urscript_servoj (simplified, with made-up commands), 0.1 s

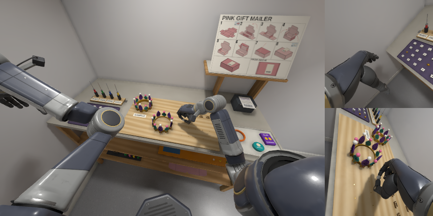R joints 57 35 -51 107 45 -90 -16, 478 -236 76, 1 0 -100, 87 48 1, 3, tips 18 33 106, 19 58 108, 7 44 68, -10 41 61, -22 40 56. L joints -17 83 50 86 -70 -92 -10, 536 403 279, 0 1 -100, -64 -77 0, 96, tips 15 12 123, 21 -106 124, 4 -106 125, -13 -107 122, -28 -104 102. Torso joints 577. Base. Camera 113 -20 591, 68 -16 -71, -23 -97 0
right: servoj([0.9920, 0.6041, -0.8868, 1.8747, 0.7799, -1.5747, -0.2765])
right: rq_move(246)
right: set_thumb([0.018, 0.033, 0.106])
right: set_index([0.019, 0.058, 0.108])
right: set_middle([0.007, 0.044, 0.068])
right: set_ring([-0.010, 0.041, 0.061])
right: set_little([-0.022, 0.040, 0.056])
left: servoj([-0.2903, 1.4460, 0.8809, 1.5045, -1.2266, -1.6046, -0.1763])
left: rq_move(0)
left: set_thumb([0.015, 0.012, 0.123])
left: set_index([0.021, -0.106, 0.124])
left: set_middle([0.004, -0.106, 0.125])
left: set_ring([-0.013, -0.107, 0.122])
left: set_little([-0.028, -0.104, 0.102])
set_torso([0.577])
set_base([0.000, 0.000, 0.0000])

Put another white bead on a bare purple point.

right: servoj([0.7935, 0.7426, -0.8578, 1.7416, 0.7786, -1.5220, -0.1555])
right: rq_move(254)
right: set_thumb([0.018, 0.034, 0.105])
right: set_index([0.019, 0.055, 0.107])
right: set_ring([-0.010, 0.040, 0.062])
right: set_little([-0.021, 0.040, 0.056])
left: servoj([-0.2903, 1.4462, 0.8809, 1.5056, -1.2267, -1.6055, -0.1774])
